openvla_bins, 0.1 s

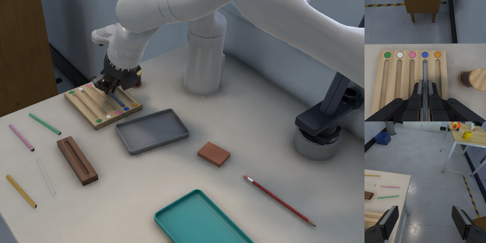R -321 -340 997, -65 76 1, -68 -58 45, 85. L -175 -86 1063, -34 40 85, 78 -39 49, 7. Camera 688, 5 -75 -66

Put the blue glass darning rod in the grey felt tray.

128 128 128 128 128 128 255 129 124 121 128 124 124 0
